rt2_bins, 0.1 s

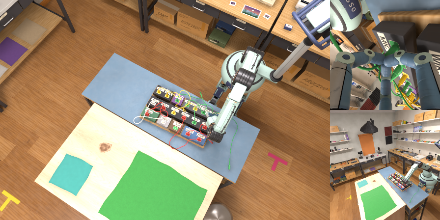R 395 -41 78, -70 -28 -66, 61 -72 -34, 0, tips 0 -8 134, 4 4 130, -8 7 134. Base. Camera 1090 -24 1626, -34 -18 -92, -51 86 2

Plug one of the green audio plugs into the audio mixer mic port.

0 128 128 127 128 128 128 213 128 128 128 128 128 128 128 128 128 128 128 128
